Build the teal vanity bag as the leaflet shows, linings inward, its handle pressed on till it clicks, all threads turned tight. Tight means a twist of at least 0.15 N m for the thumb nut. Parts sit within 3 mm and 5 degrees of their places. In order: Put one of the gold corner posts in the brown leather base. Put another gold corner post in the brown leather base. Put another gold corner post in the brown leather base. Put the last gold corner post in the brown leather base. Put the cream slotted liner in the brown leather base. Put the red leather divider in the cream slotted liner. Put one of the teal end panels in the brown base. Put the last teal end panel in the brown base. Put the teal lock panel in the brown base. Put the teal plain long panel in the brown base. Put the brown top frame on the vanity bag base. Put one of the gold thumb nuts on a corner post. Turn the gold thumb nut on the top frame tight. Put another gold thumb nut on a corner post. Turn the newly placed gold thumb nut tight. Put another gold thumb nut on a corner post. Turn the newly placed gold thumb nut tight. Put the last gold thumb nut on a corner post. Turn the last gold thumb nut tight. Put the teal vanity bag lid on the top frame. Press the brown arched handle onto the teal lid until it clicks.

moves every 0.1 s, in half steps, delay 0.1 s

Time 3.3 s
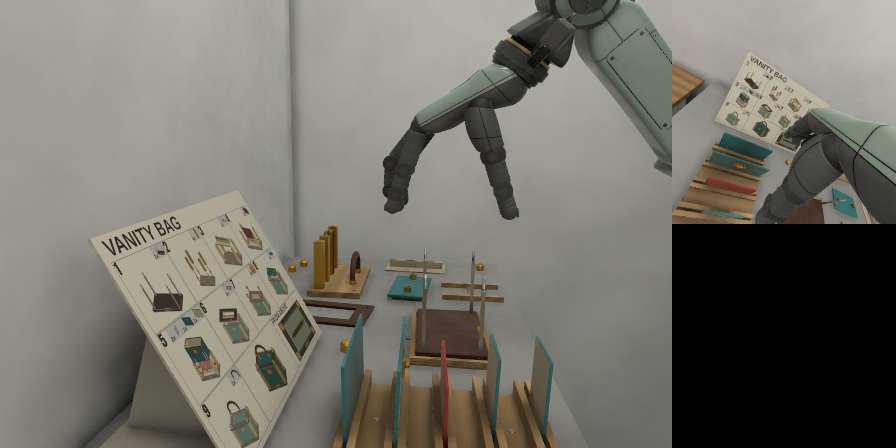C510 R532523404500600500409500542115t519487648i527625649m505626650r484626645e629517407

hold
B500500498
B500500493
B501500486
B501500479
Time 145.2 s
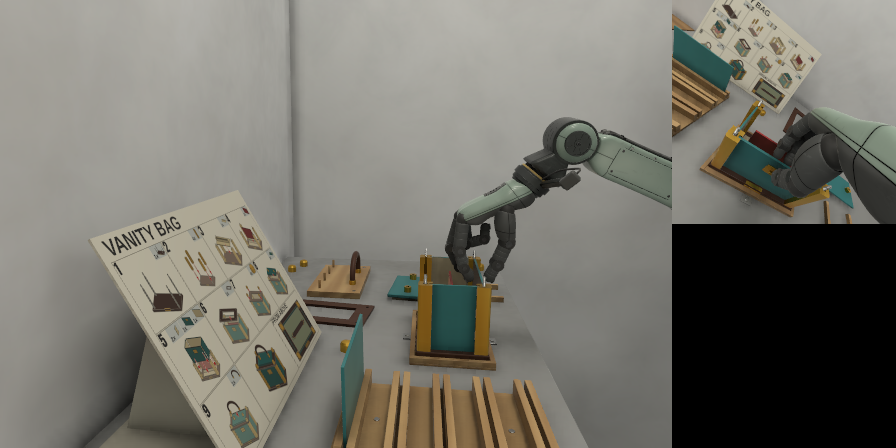C510 R560562465495600501403495523018t519537649i531574650m508574650r487550572e676531458

Rt501500500r500499506
Rr500498505
R498494500r500499503
R498488500
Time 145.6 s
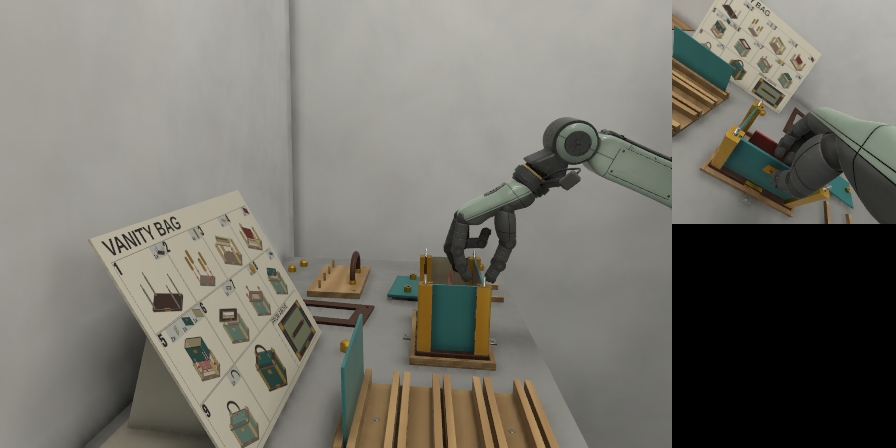C510 R560561465495600501403495523020t520536649i531576650m508576650r487548579e675531458

R500476500
R500466500
R500458500
R500456500
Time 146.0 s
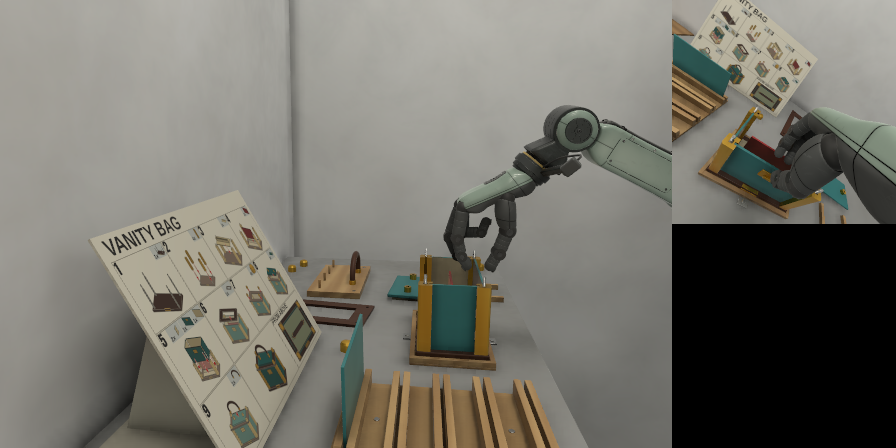C510 R560554465494600501403494523020t520536649i531576650m508576650r487549580e673531458

R500472500
hold
hold
hold
B505500499
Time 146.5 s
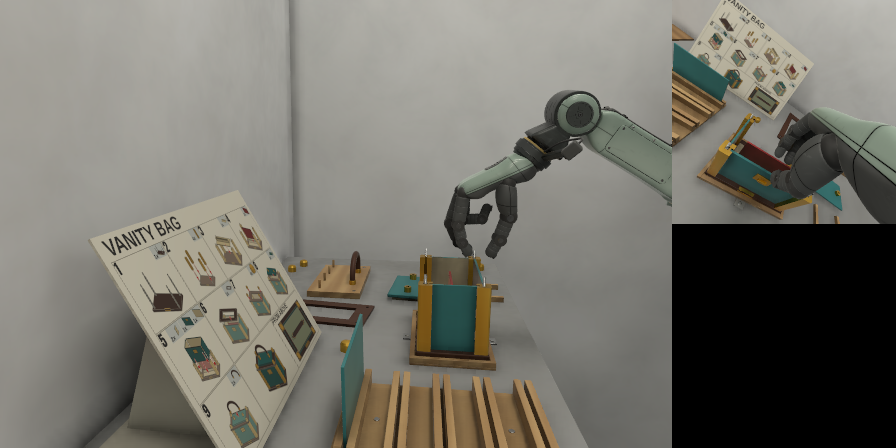C510 R560551465495600501403495523020t520536649i531576650m508576650r487549580e672530458

B515500498
R498502501 B526500496
B535500493
B543499491
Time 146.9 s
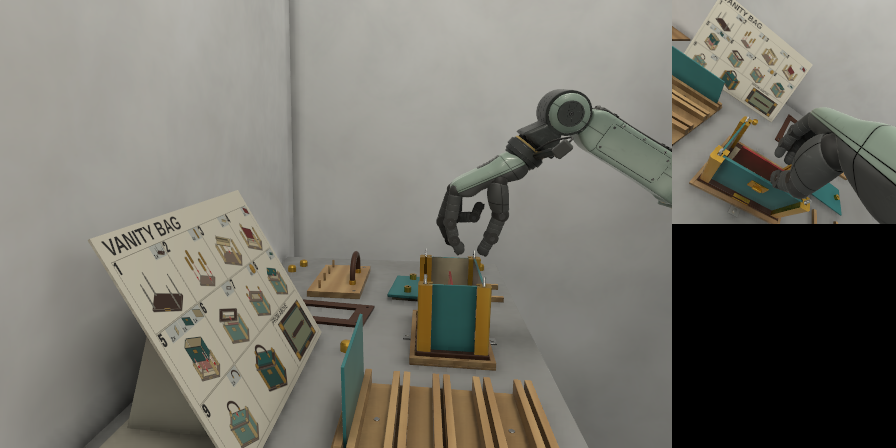C510 R555550467494600501403494524020t520536649i531576650m508576650r487549580e666530460

B549499491
B554499492
B557499492
B558499492
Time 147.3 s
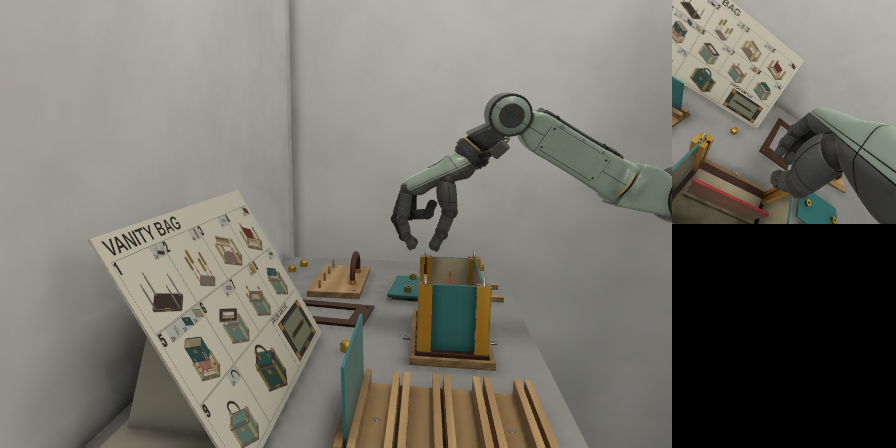C510 R533551482494600501404494527020t520536649i531576650m508576650r487549580e641530473

B556500493
B553500494
B548500493
B541500493
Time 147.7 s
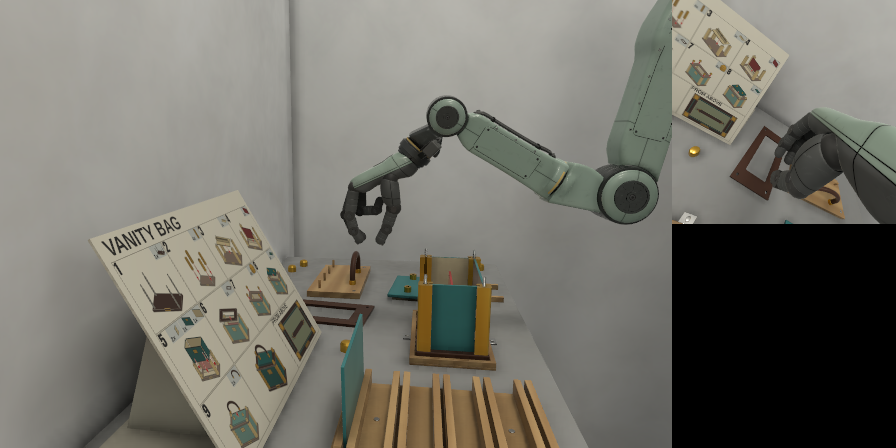C510 R513551495495600501404495528020t520536649i531576650m508576650r487549580e624530482

B533500494
B524500496
B514500498
hold
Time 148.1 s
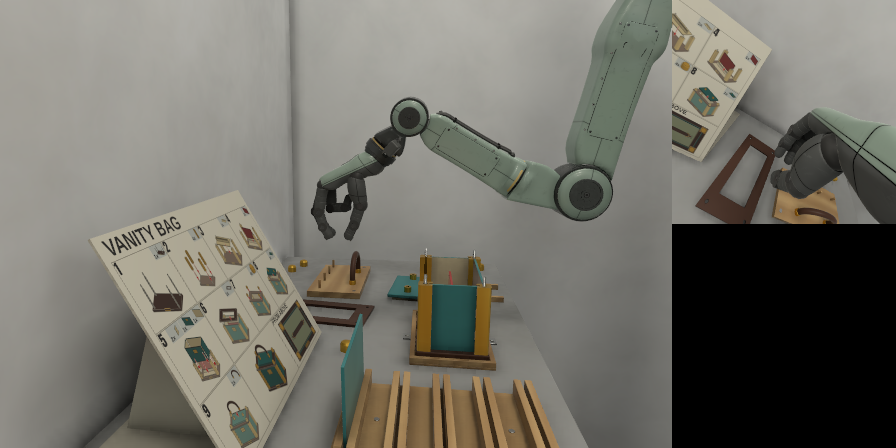C510 R499551504495600501405495530020t520536649i531576650m508576650r487549580e611530489

hold
hold
hold
hold
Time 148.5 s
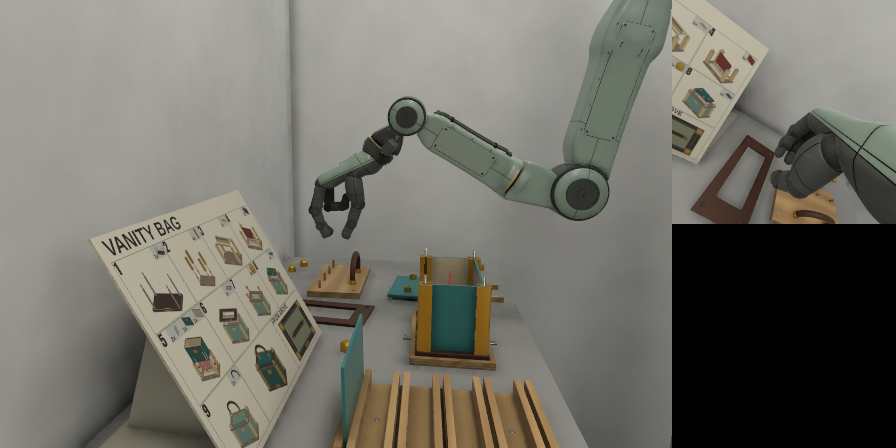C510 R499551505495600501405494530020t520536649i531576650m508576650r487549580e610530490

hold
hold
hold
R501500494500494500500
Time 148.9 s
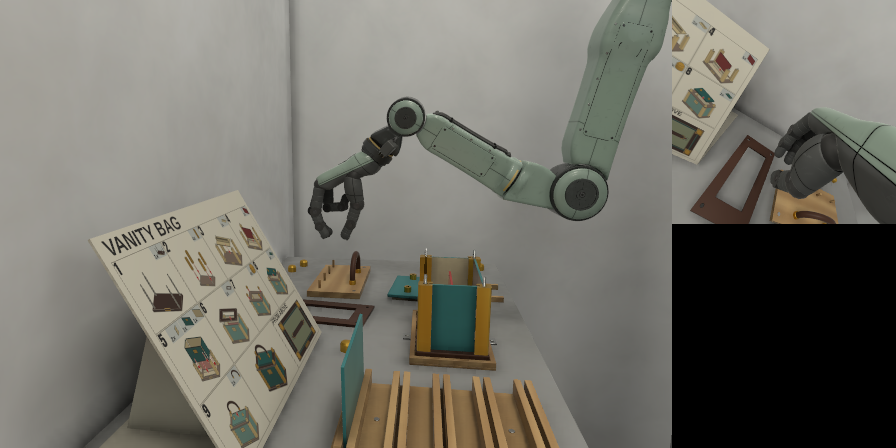C510 R499551505495600501405495530020t520536649i531576650m508576650r487549580e610530490

R500500488498488502500
R502502478498480502500
R503502468498470502500
R502502462496466501500
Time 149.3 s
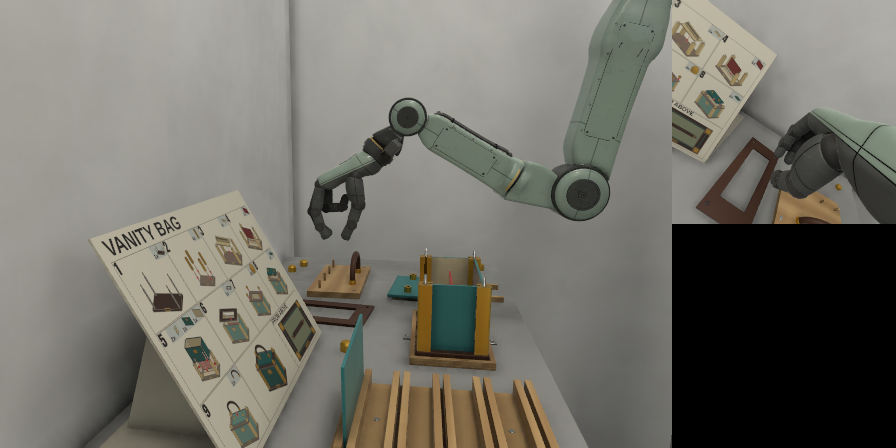C510 R499551502494600500402494521020t520536649i531576650m508576650r487549580e611531490

R503502460496464501500
R503502460495462503500
R502502462495462503500
R502502462496464501500
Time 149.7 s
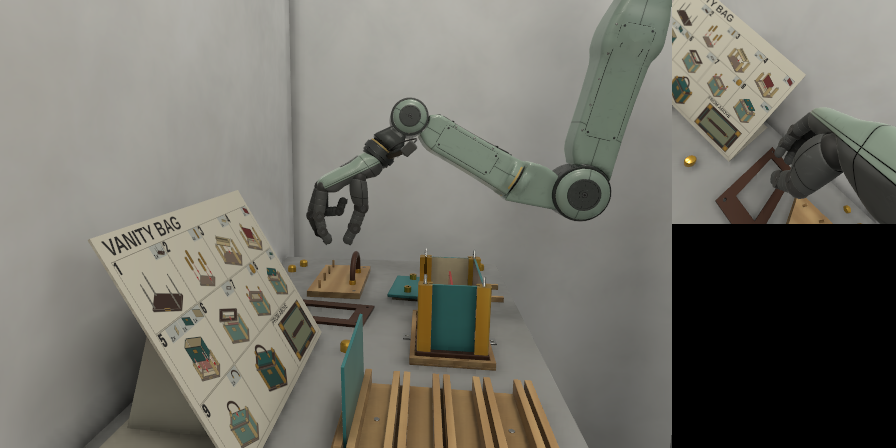C510 R499552492493600495401492490020t520536649i531576650m508576650r487549580e611531490

R501502460496464501500
R501502460495464503500
R502502462493464503500
R502502462493464503500
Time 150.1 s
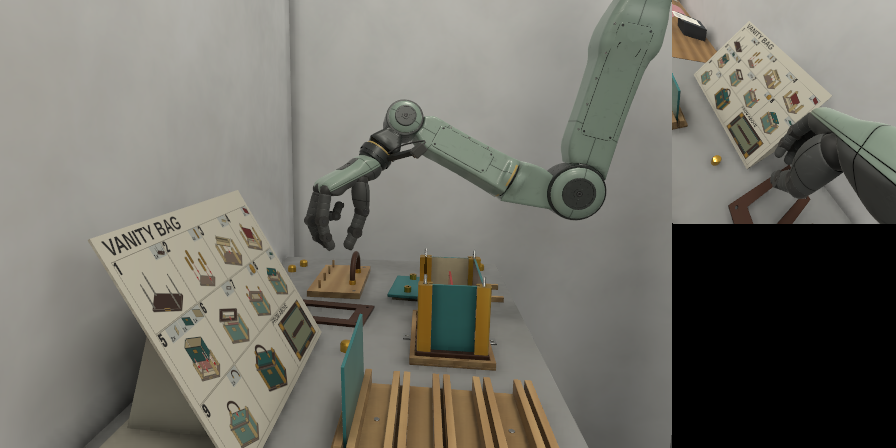C510 R500552482493599490408490463020t520536649i531576650m508576650r487549580e608530491

R502502462495462503500
R501500460497462506500
R501502460495464505500
R503504460495464505500
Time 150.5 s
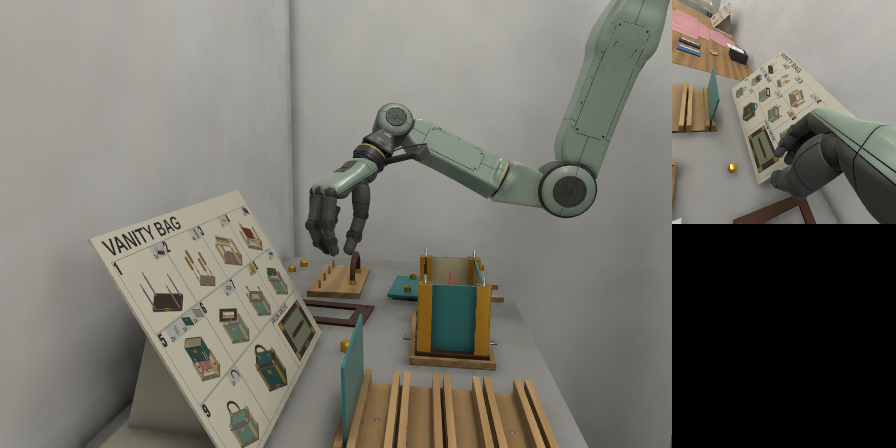C510 R500552473493599486422486438020t520536649i531576650m508576650r487549580e604529491

R502502462495464507500
R502502462495464507500
R502502462495464507500
R501502460497466508500
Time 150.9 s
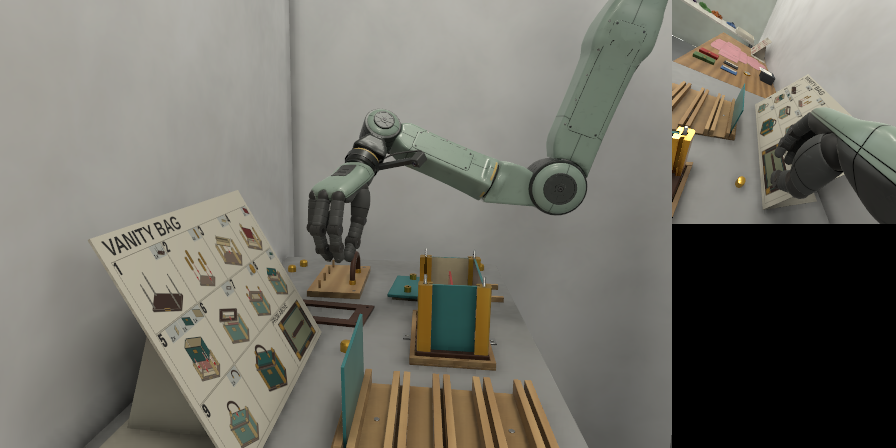C510 R501553464493598480444480420020t520536649i531576650m508576650r487549580e599527492

R503502460497466508500
R503500460497464508500
R502502462495464507500
R500502462495464507500
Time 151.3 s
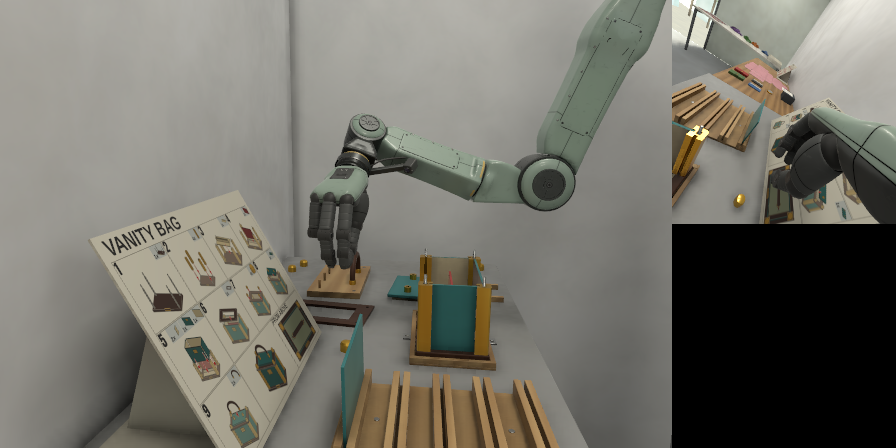C510 R501553455492597476469475408020t520536649i531576650m508576650r487549580e592525491

R502502462496464510500
R501502460496466512500
R503502460496466510500
R503502460496464510500
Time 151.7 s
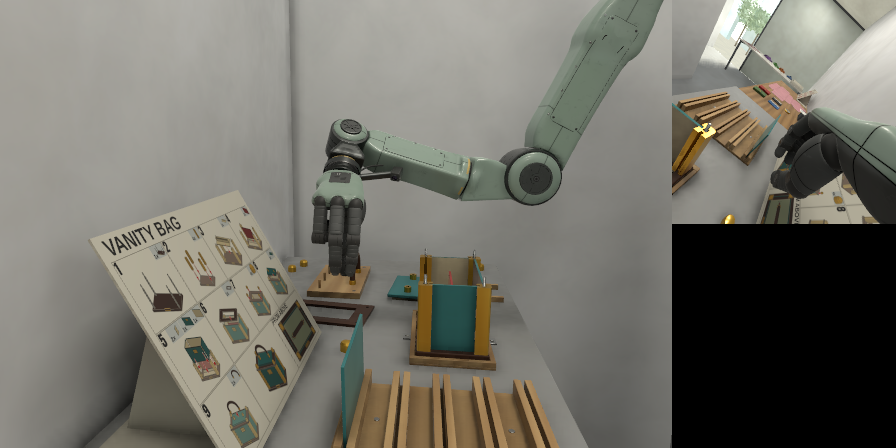C510 R501554447492596472494471404020t520536649i531576650m508576650r487549580e587523489

R500502462496466512500
R502502462496466512500
R503500460496466512500
R503502460498466512500
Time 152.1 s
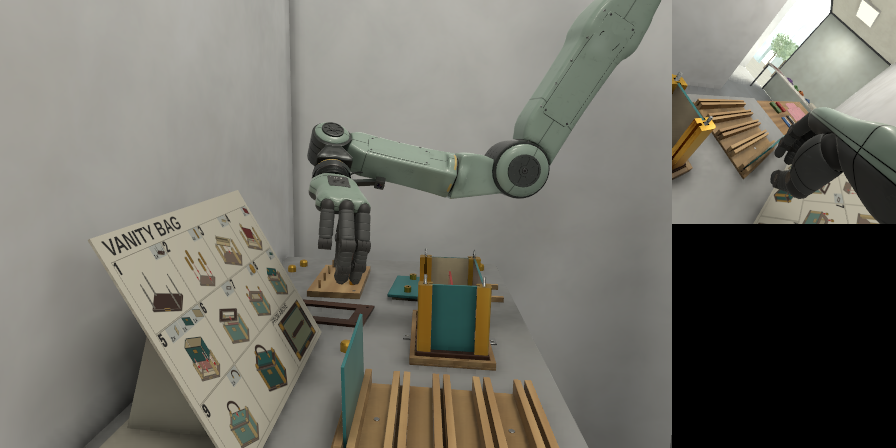C510 R502554437493594467525469408020t520536649i531576650m508576650r487549580e578518485

R502502462498466512500
R500502462496466513500
R501502460496466513500
R503502460498466514500
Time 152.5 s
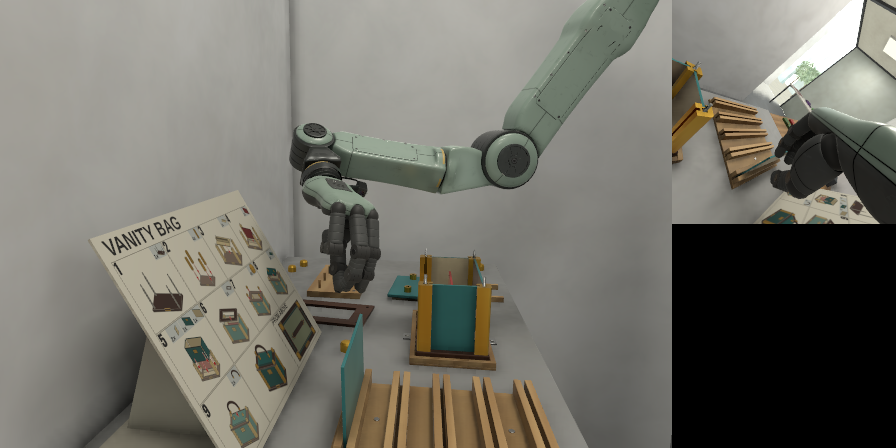C510 R502555429492593463549471418020t520536649i531576650m508576650r487549580e572514482

R502500462497466516500
R502500462497466516500
R503502460497468516500
R503502460497468516500
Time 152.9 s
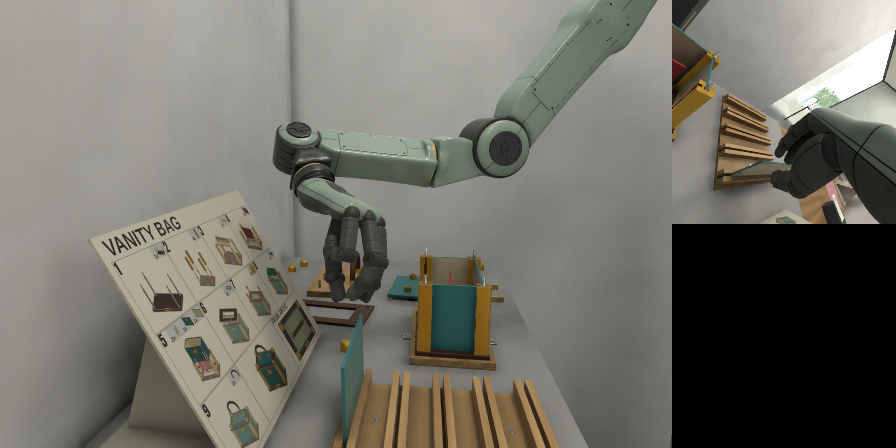C510 R503555420492591459572476434020t520536649i531576650m508576650r487549580e566509476

R501502460495468515500
R501502460495468515500
R502502462497466516500
R502502464497468516500
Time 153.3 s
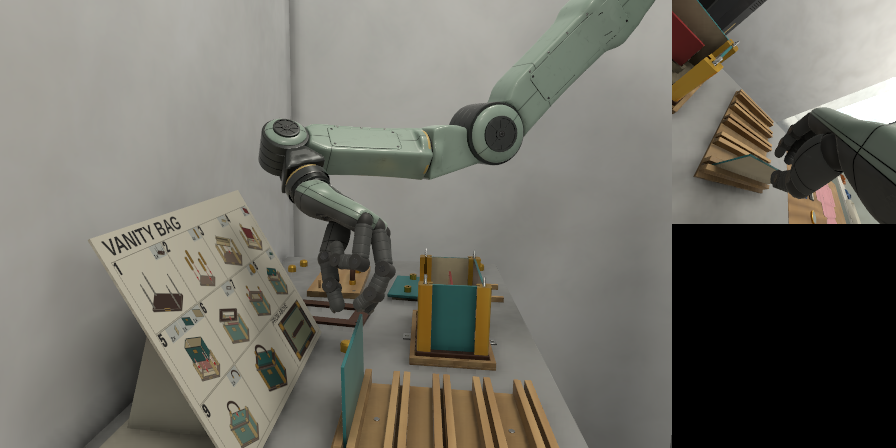C510 R503556409492588453590486458020t520536649i531576650m508576650r487549580e559501467

R502500466498472514500
R502500474498478512500
R501500484499486508500
R501500494
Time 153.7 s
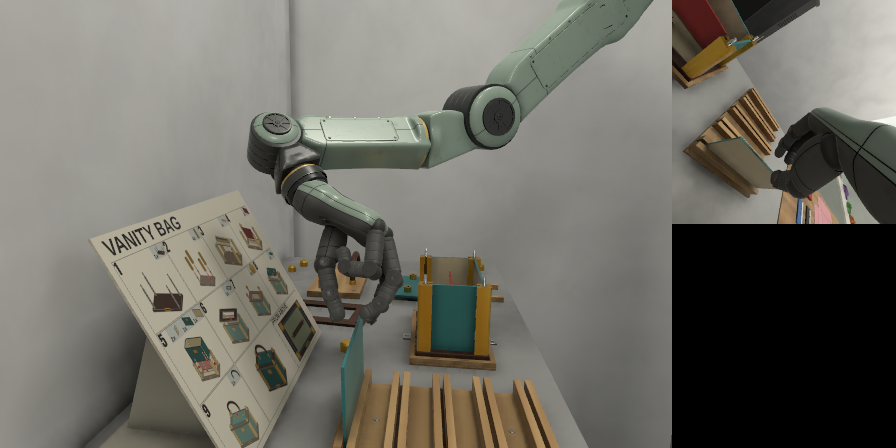C510 R503556403493587451597494476020t520536649i531576650m508576650r487549580e557496462

hold
hold
hold
hold
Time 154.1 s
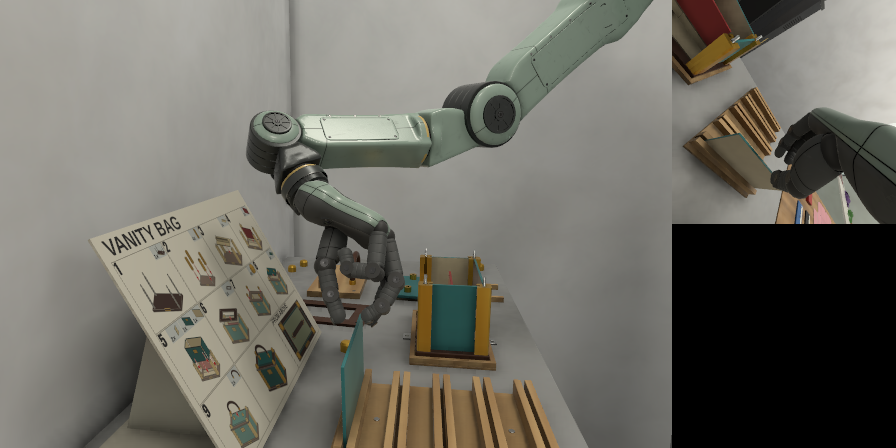C510 R503556402493587450597495478020t520536649i531576650m508576650r487549580e557496461

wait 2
R500512500
R500526500
R500532500
R500532500
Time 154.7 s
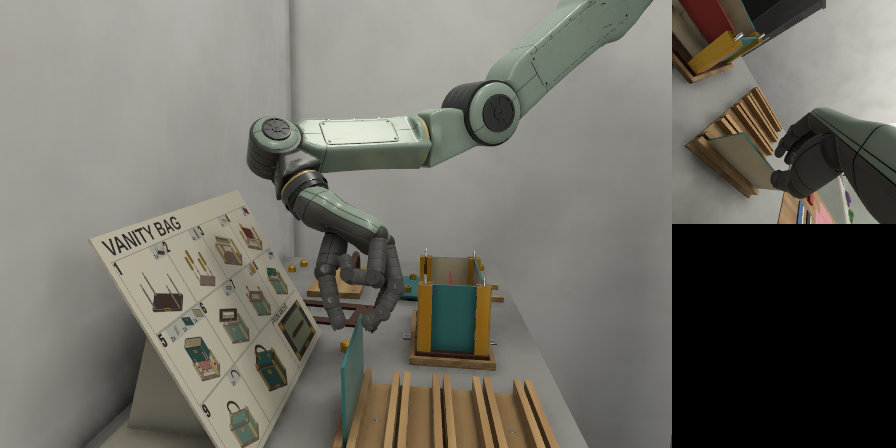C510 R503560402493586450597495478020t520536649i531576650m508576650r487549580e556495461

R498530500
R500526500
R500516500
hold
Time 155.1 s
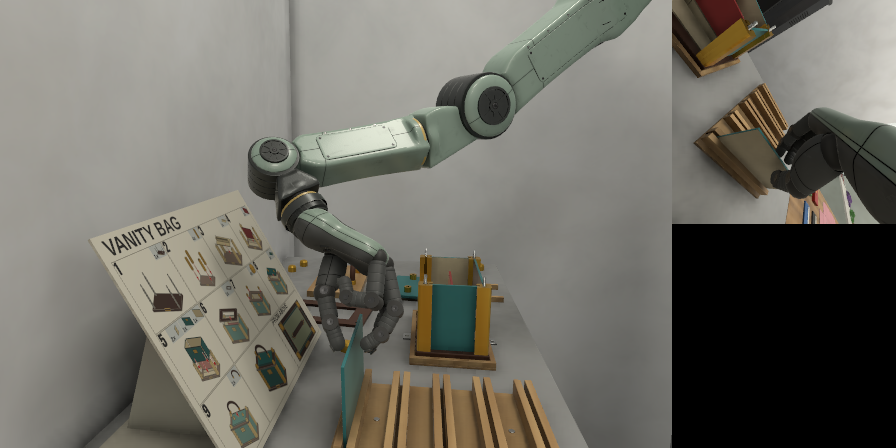C510 R504566402494586450597495478020t520536649i531576650m508576650r487549580e554492460

hold
hold
Rt500504500i500496500m500497500
Rt500505500i500495500m500495500
Rt500505500i500495500m500495500
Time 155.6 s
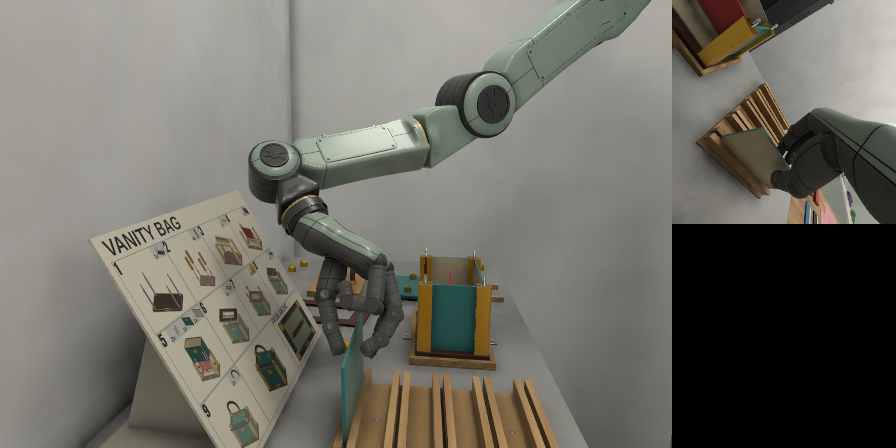C510 R503566402493587450597495478017t520538649i531574650m508574650r487549580e554492460

Rt500505500i500495500m500495500
Rt500505500i500495500m500495500
Rt500505500i500495500m500495500
Rt500505500i500494500m500495500
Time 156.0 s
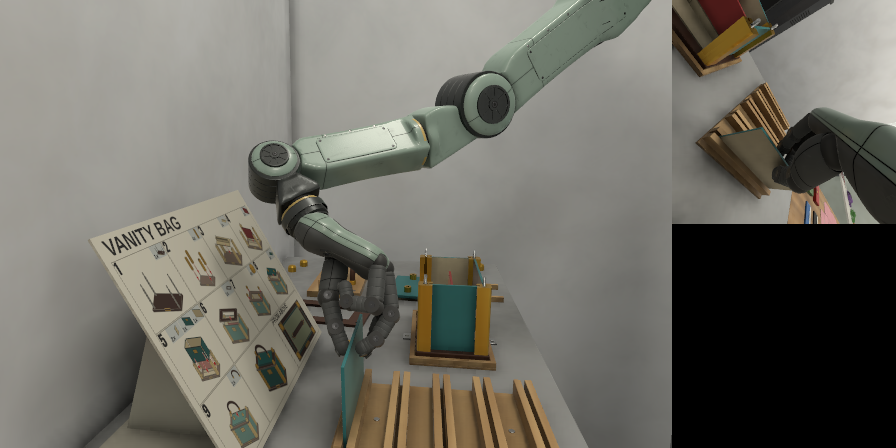C510 R503566402493587450597495478006t520543649i531568650m508569650r487549580e554492460

Rt500503500i500495500m500498500
Rt500506497i499497498m500497498r500500499
Rt501513495i498495497m500495497r500500496
Rt502519492i498493496m499492495
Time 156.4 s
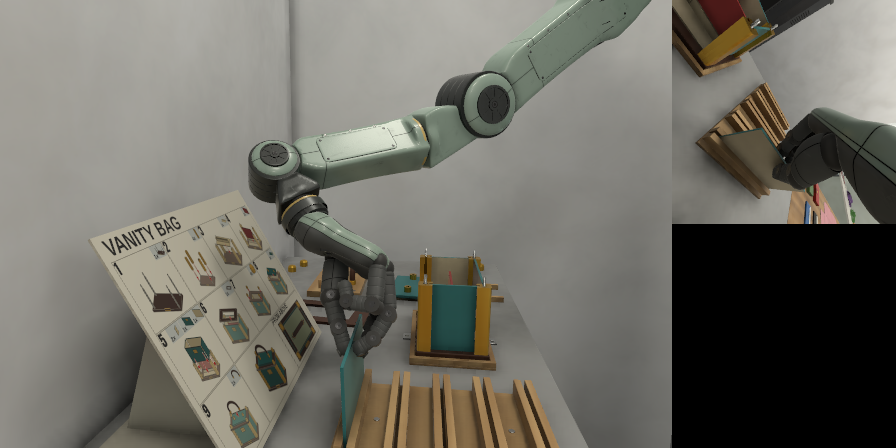C510 R503566402493587450597495478001t520545649i531564651m508566650r487549579e554492460

Rt502517494m499493496r500500496
R500492500m499492496r500500497
R500480500r500500497
R500466500r500501497
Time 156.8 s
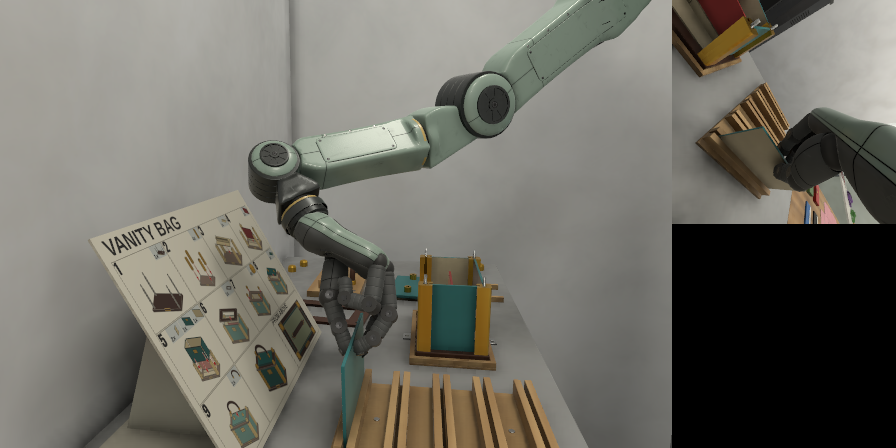C510 R503565402493587450597495478000t520547648i531564649m508565649r487549574e555493461

R500450502502502498500
R493448505503510494500r500501497
R485462508506522489500
R478478513509530483500r500501497
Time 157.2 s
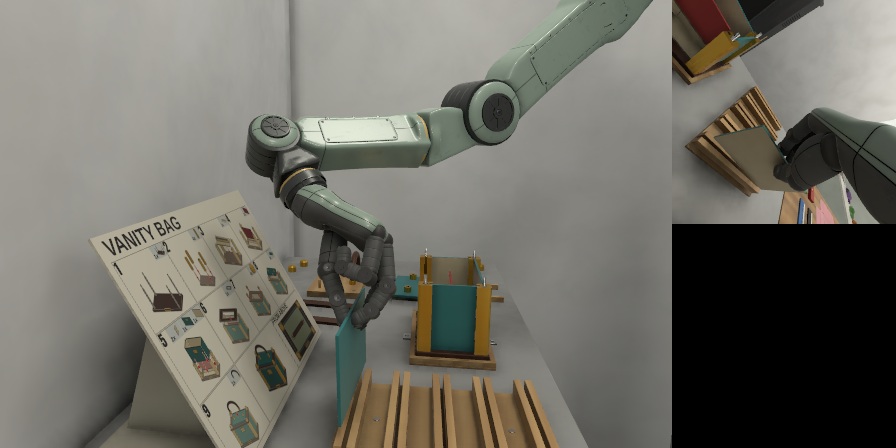C510 R503556402493587452597494475000t520547648i531565650m508565649r487550571e556495461

R475480514509534483500
R476480512509534483500
R480480513509532483500i498492497r500501499
R480478513509532485500
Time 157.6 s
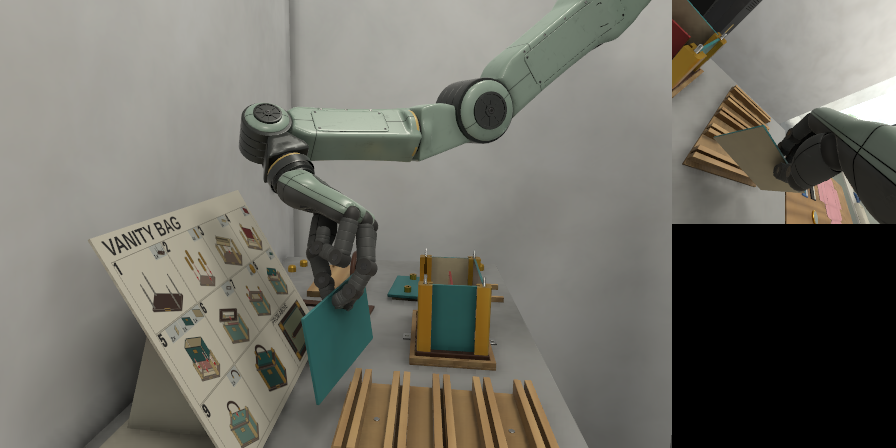C510 R497551406494592461584484449000t520547648i531565650m508565649r487551568e554494465

R482480513510534487500
R482482513510534487500
R483482515508534489500
R485482516508534489500
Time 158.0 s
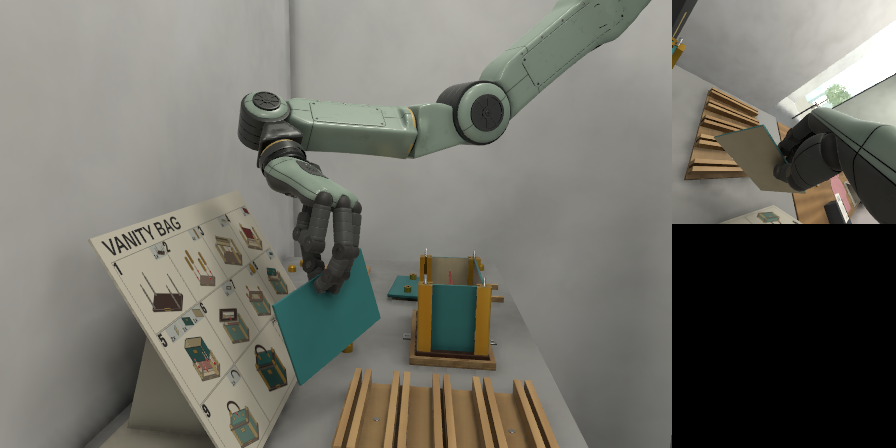C510 R493547409495595469569481430000t520547648i530565650m508565649r487552568e554495467

R487482516510534489500
R487482516510534489500
R489484516510536491500
R491484517511536492500
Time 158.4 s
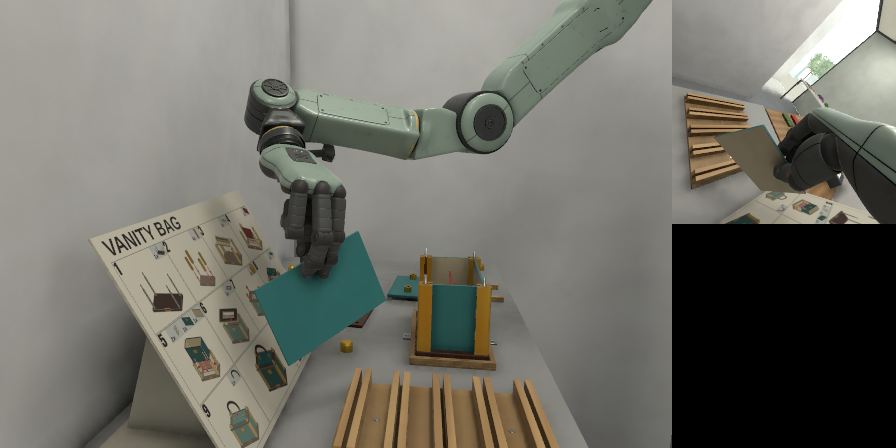C510 R490543413496598478543482411000t520547648i530565650m508565649r487552568e558501471

R495486517511534492500
R497486518509534493500
R501486520509536495500
R503486521511536496500
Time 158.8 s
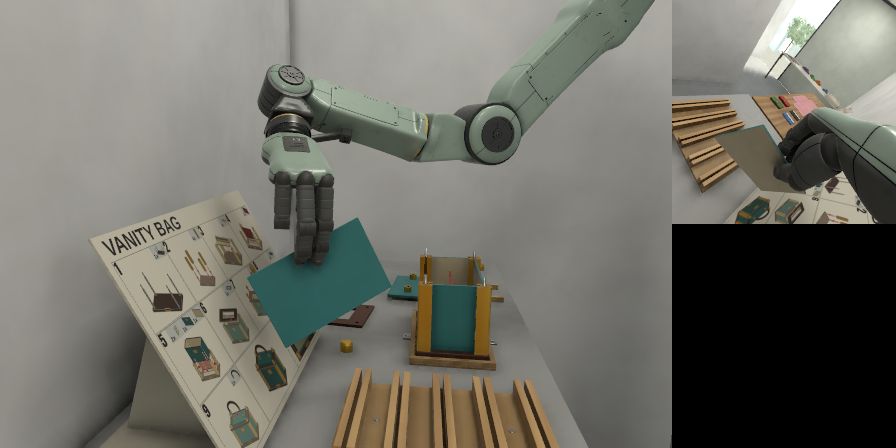C510 R489540417497599486519487403000t520547648i530565650m508565649r487552568e562504472

R505486521511536496500
R507486521511536498500
R509488522511534498500
R513490522511534498500
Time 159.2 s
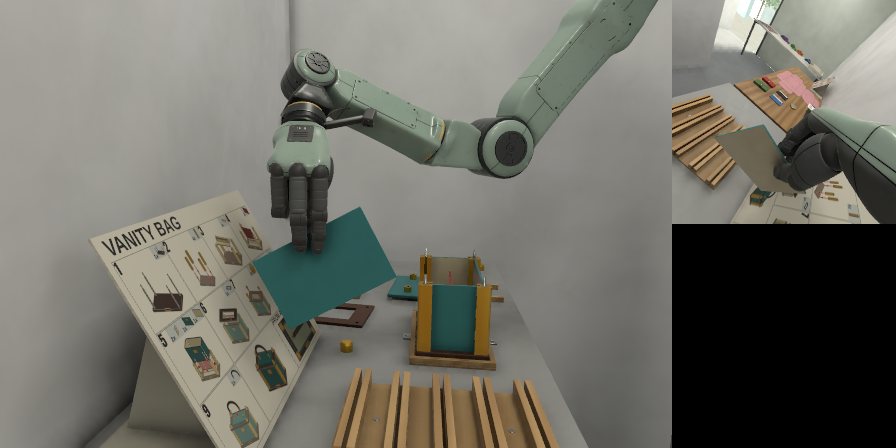C510 R489537422497600495491495401000t520547648i530565650m508565649r487552568e568510473

R514490525512536498500
R516490525512536500500
R520492526512536500500
R522492526512534502500
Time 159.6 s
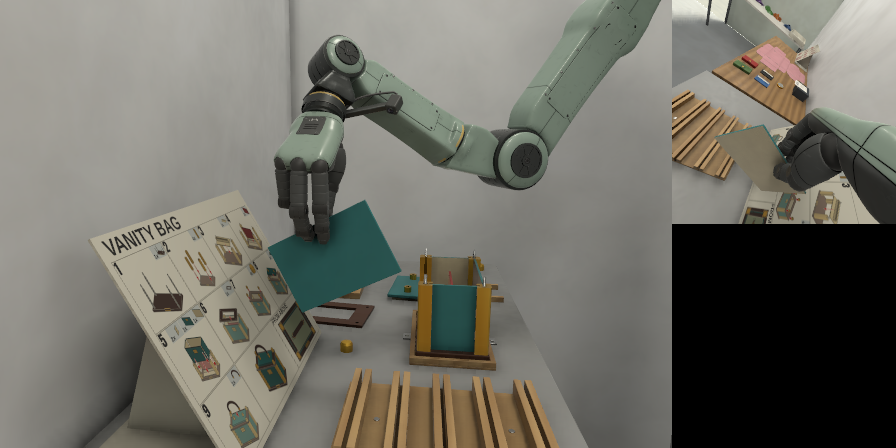C510 R492535428498600504464503407000t520547648i530565650m508565649r487552568e575515474

R524492526512534502500
R528494529512536502500
R529494531513536504500
R532494530513534504500
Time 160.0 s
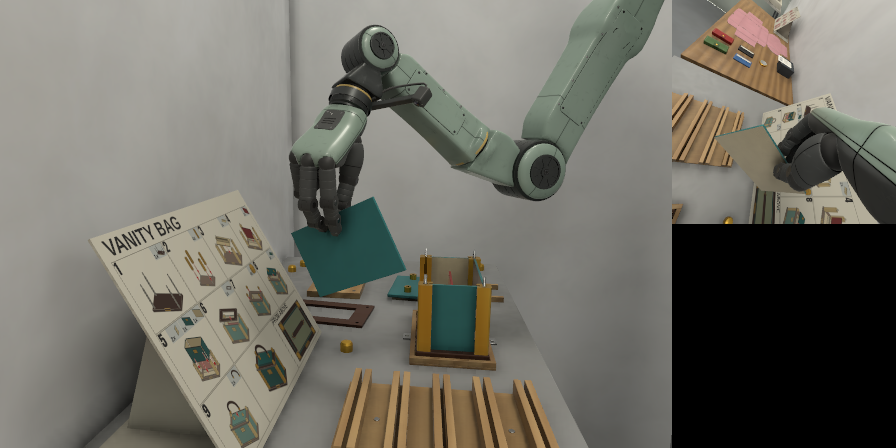C510 R498534435499599513439510421000t520547648i530565650m508565649r487552568e582520474

R534494530513534504500
R536496530513534506500
R537496532513534506500
R541496533513534506500
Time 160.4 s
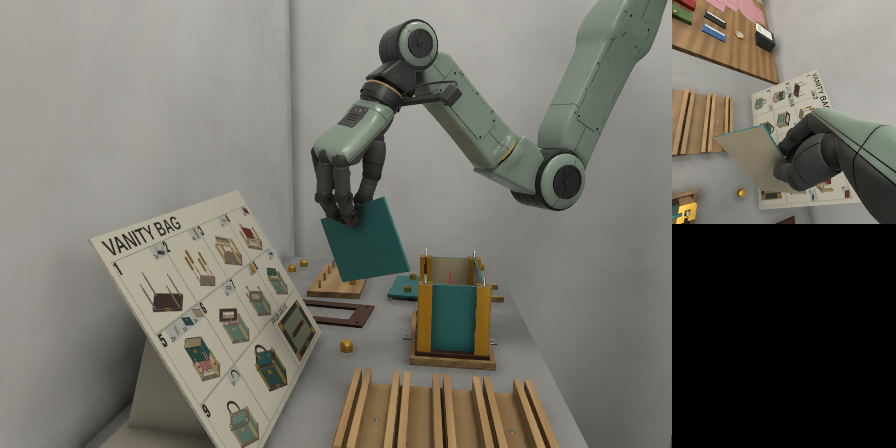C510 R506532443500597524418513444000t520547648i530565650m508565649r487552568e593525473

R543498533513534508500
R543498533513534508500
R543498533515534509500
R545500534514534510500
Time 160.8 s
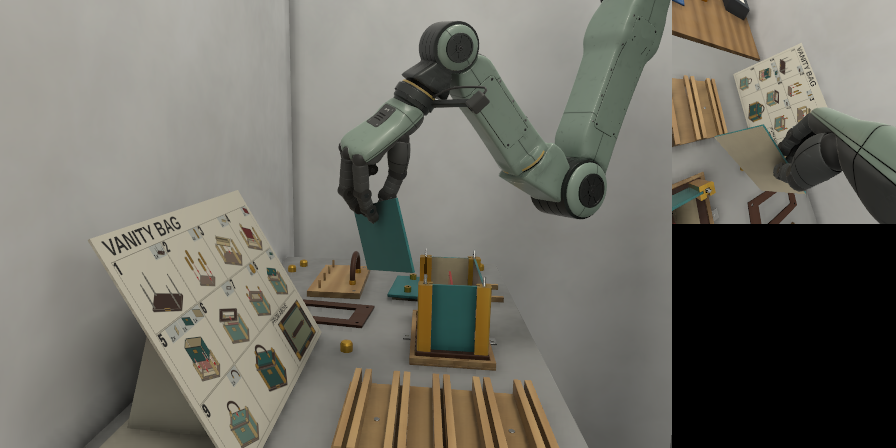C510 R515531450501595531407512466000t520547648i530565650m508565649r487552568e601527474

R547500534514532510500
R549500536514532510500
R549500536514532512500
R549500536514532512500
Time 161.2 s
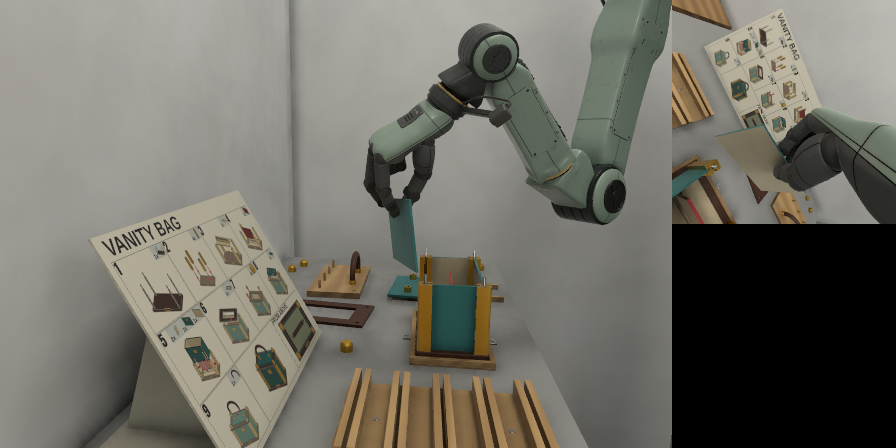C510 R527531459501591541400504496000t520547648i530565650m508565649r487552568e614531476

R547500534514530510500
R540502527513526508500
R527502519509518506500
R513500510506510503500
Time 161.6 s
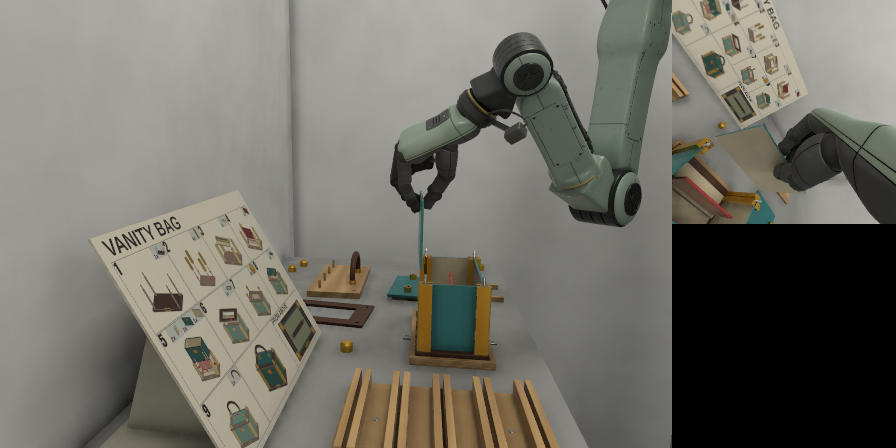C510 R536531466503588548401495515000t520547648i530565650m508565649r487552568e619532479

R504500503
hold
hold
hold
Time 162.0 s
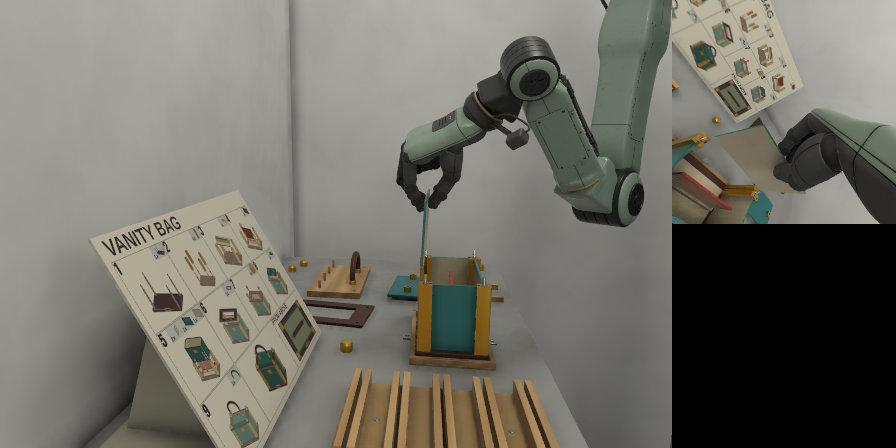C510 R537531467504587550402493520000t520547648i530565650m508565649r487552568e620532479

hold
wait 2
R502504502498496498500
R501510504499494496500
R501518504499496496500
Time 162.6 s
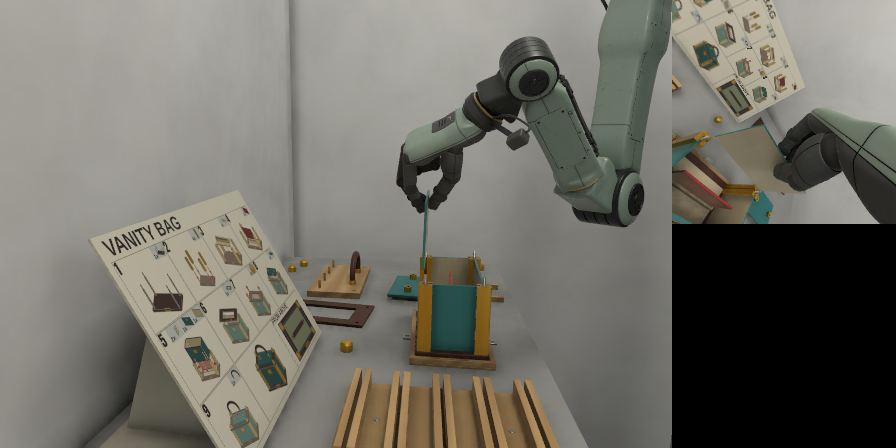C510 R537532468504587549402495517000t520547648i530565650m508565649r487552568e621532480

R502522502
R500516500500498500500
hold
hold
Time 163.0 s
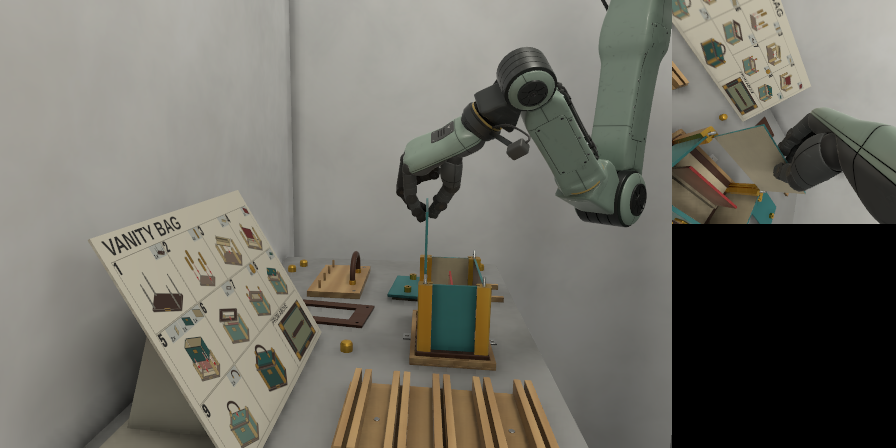C510 R538535468504587549401496516000t520547648i530565650m508565649r487552568e623532481

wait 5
R500502500
R500504500t501516494m500493497
R500504500
R500506500
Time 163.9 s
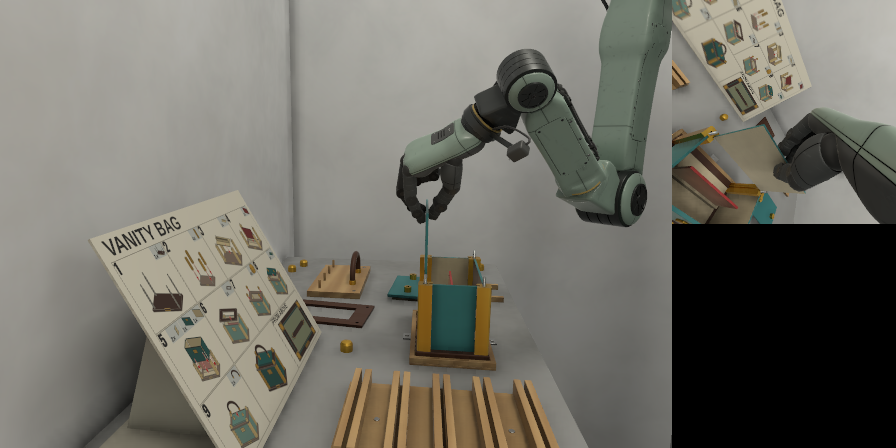C510 R538536468504587549401496516000t520547648i530565650m508565649r487552568e623532482

R500508500
R500510500
R500508500
hold
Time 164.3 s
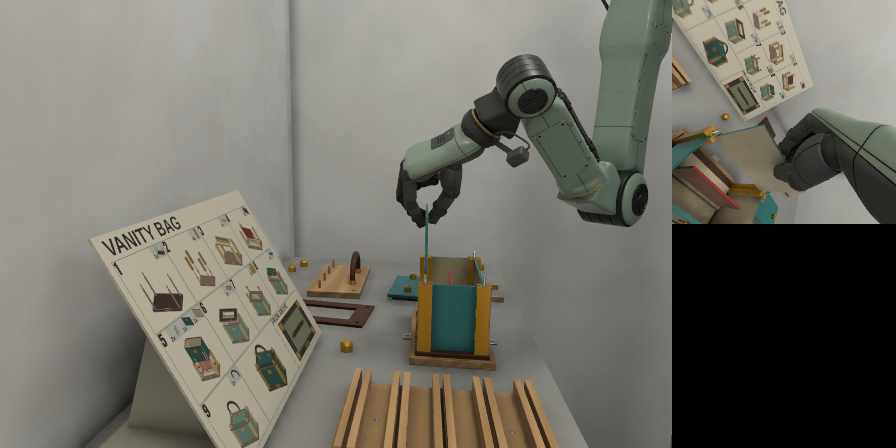C510 R537538468504587549401496516000t520547648i530565650m508565649r487552568e624532482

hold
R500500500
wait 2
R500510500
R502522500
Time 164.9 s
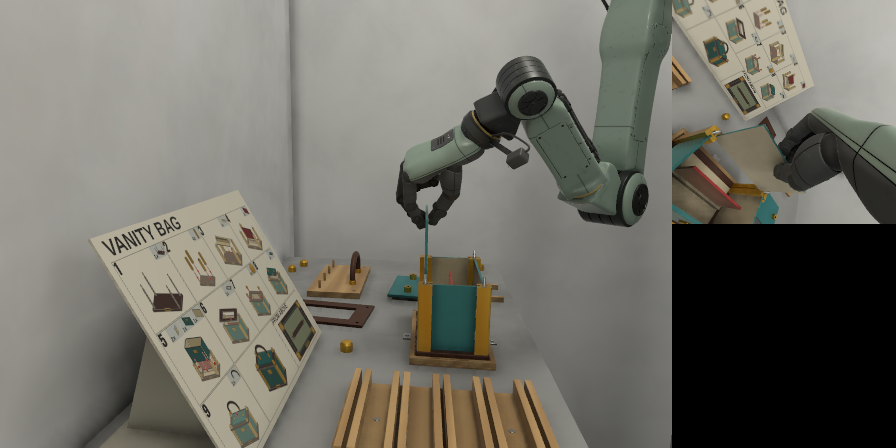C510 R537538468504587549401496516000t520547648i530565650m508565649r487552568e624532482

R502538500
R500552500
R500562500
R500564500
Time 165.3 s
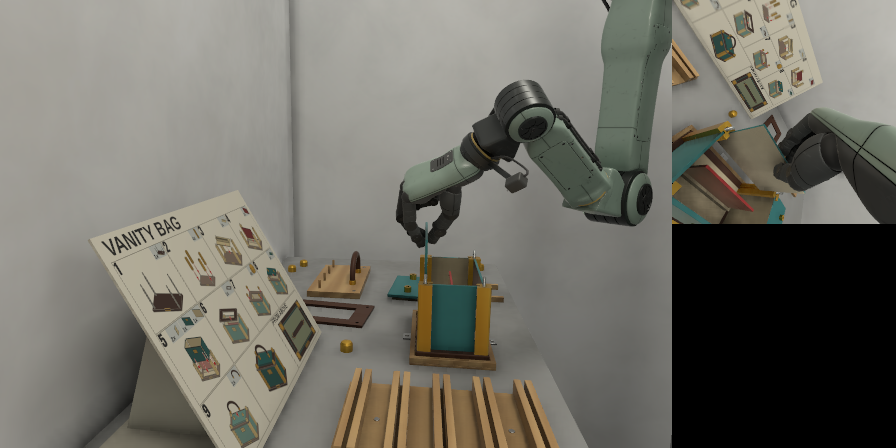C510 R538550468505587549401496516000t520547648i530565650m508565649r487552568e629533486

R500562500
R500556500
R502542500
R502526500
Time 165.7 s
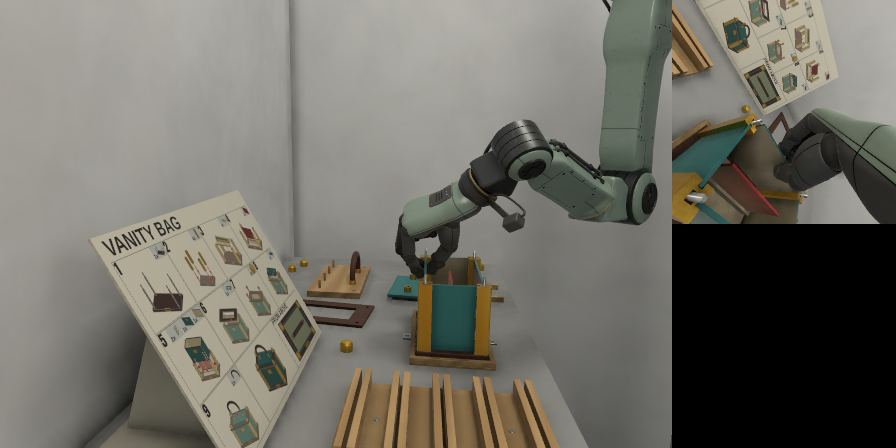C510 R538562468505587550401496516000t520547648i530565650m508565649r487552568e632533488

R500512498
hold
R500500500
hold
Rt501512496i499494497m499494497
Rt500504499i500498499m500498499
